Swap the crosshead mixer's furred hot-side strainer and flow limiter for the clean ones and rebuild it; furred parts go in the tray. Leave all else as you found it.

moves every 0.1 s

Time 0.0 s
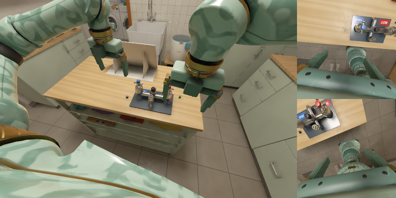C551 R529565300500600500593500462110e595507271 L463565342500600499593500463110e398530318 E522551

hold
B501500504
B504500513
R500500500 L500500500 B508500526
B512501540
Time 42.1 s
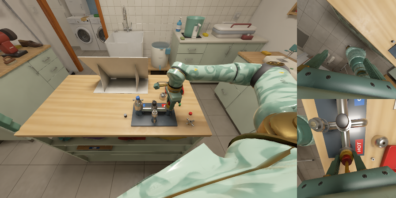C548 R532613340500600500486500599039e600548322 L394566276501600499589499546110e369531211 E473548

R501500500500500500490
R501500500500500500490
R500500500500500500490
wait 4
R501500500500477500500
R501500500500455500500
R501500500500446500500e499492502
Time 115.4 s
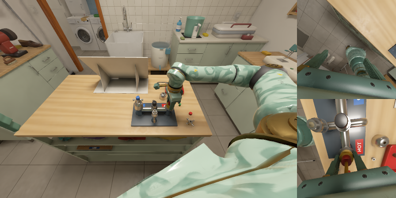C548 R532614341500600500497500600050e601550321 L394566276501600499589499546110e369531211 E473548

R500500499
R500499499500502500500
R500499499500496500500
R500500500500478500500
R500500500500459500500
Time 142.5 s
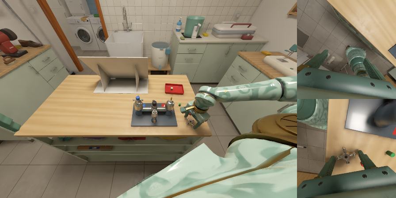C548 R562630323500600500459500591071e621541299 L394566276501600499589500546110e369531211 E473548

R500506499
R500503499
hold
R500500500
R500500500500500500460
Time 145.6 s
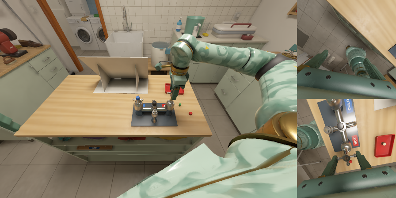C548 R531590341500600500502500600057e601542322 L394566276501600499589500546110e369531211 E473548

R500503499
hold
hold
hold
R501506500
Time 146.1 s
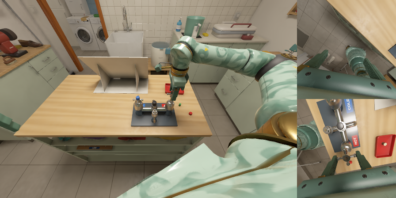C548 R531591341500600500501500600057e601542322 L394566276501600499589500546110e369531211 E473548

R500512500
R500515500
R500514500
R500513499
R500512499
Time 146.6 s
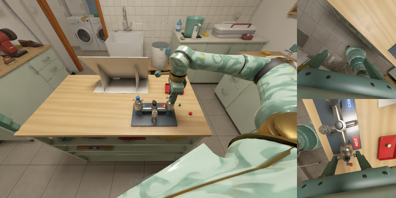C548 R532599341500600500501500600057e601545321 L394566276501600499589499546110e369531211 E473548

R500510499
R500507500
R500504500
R500502500
hold
R500501500
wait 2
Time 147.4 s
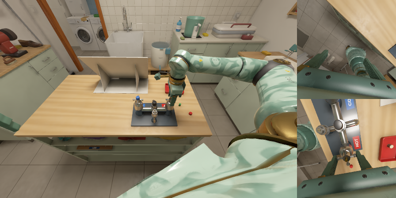C548 R531602341500600500501500600057e601546321 L394566276501600500589499546110e369531211 E473548

R500501500500500500513
hold
hold
hold
R501496499
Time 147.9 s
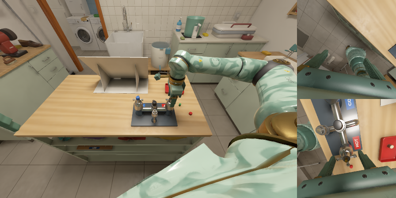C548 R531602341500600500501500600070e601546321 L394566276501600499589499546110e369531211 E473548

R501489499
R500479499501501500500
R500468499
R507468499500502500500
R518481499
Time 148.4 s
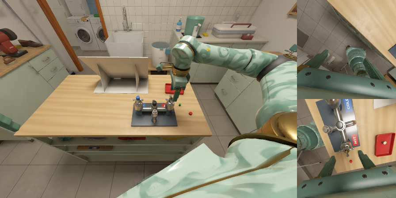C548 R534589341500600501504499600070e602542321 L394566276501600499589499546110e369531211 E473548

R532495499500501500464
R543508498500501500500
R547518498499502500500
R546525498
R540532498500501499500
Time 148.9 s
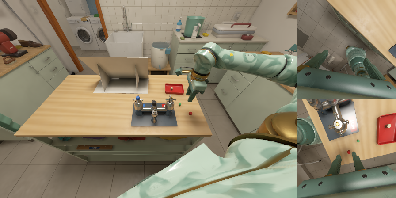C548 R556598340500600500506500600034e617539305 L394566276501600500589499546110e369531211 E473548

R535539499501501499500
R528544499500502500500
R520547499500502500500
R513544499
R507536500501501500500
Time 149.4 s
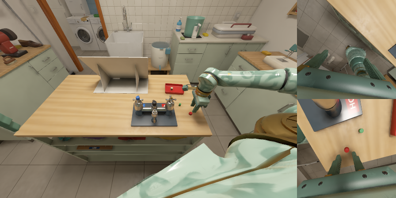C548 R568621339500600500508500600034e622539299 L394566276501600499589499546110e369531211 E473548

R502525500
R500515500500501500500
R500507500500501500500
R500504500
hold
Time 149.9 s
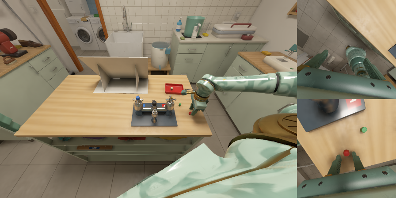C548 R568628339500600500510500600034e621541301 L394566276501600499589500546110e369531211 E473548

hold
hold
R500505500
R500511500
R500512500
R500509500
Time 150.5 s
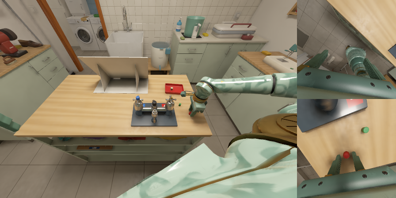C548 R568631339500600500510500600034e620542302 L394566276501600499589500546110e369531211 E473548

R500505499
R500503499
hold
hold
R500499500500500500466
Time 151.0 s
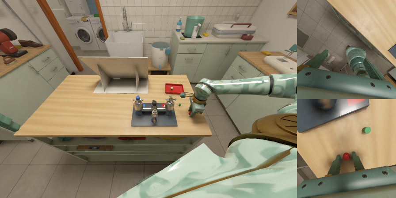C548 R568633339500600500510500600034e619543302 L394566276501600499589500546110e369531211 E473548

hold
R500500500
hold
hold
hold
R500494499
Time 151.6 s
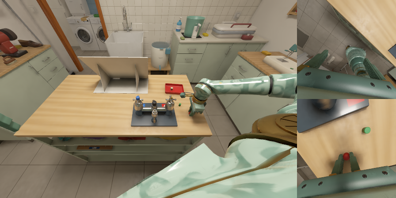C548 R568633339500600500510500600020e619543302 L394566276501600499589500546110e369531211 E473548

R500485499
R498472500
R495461500500499500500
R490455499
R484452500
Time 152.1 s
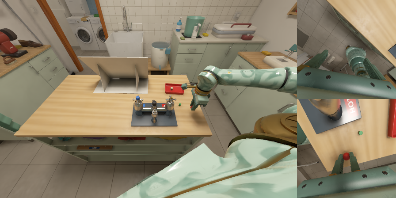C548 R565614340500600501509499600020e621539299 L394566276501600499589500546110e369531211 E473548

R476455501
R469458501500499500500
R463463501e482505526
R459467501e476503531
R455473501e469503535
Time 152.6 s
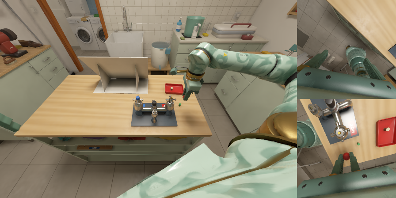C548 R546594340500600501508499600020e614540310 L394566276501600499589500546110e369531211 E473548

R455480501499499500500e467503534
R462489501
R473497500
R486503500
R496506500
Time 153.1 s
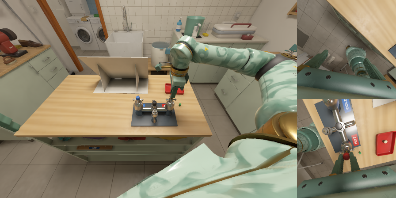C548 R531591341500600500507500600020e601542322 L394566276501600499589500546110e369531211 E473548

R500505500
R500503499
hold
hold
hold
R501504500
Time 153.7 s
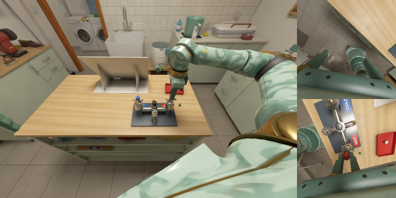C548 R531592341500600500507500600020e601542322 L394566276501600499589499546110e369531211 E473548

R501508500
R500510500
R500510500
R500509500
R500507500
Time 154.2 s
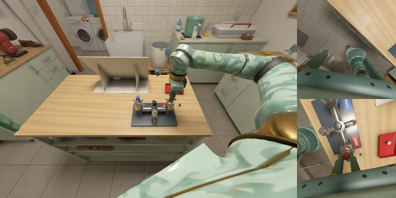C548 R531597341500600500507500600020e601544322 L394566276501600499589499546110e369531211 E473548

R500506500
R500506500
hold
hold
R500503500
R500500500
